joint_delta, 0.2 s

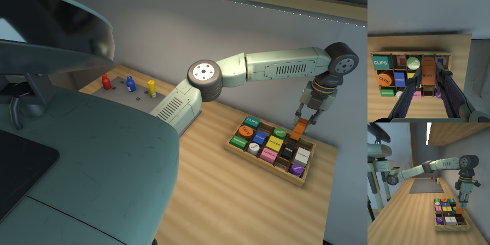R joints 16 110 92 57 72 100 -61, 671 -456 134, 0 0 -100, -23 -97 0, 27. Torso joints 568. Base. Camera 27 -252 677, 66 24 -71, 35 -94 0

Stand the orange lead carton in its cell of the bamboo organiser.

R491490503522504486490492 B500500500
